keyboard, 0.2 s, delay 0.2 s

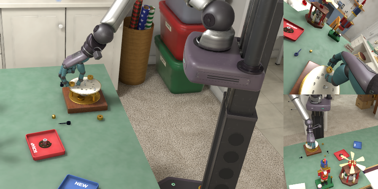R -182 880 1425, 1 100 1, -99 1 -16, 29, tips 15 25 124, 24 68 125, 7 69 126, -10 40 66, -21 40 59. Base. Camera 977, 6 54 84, 99 -11 0

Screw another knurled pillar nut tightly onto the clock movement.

> d1 r1 w1 q24 x3 thumb 0 2 0 index 0 -3 0 middle 0 -4 0
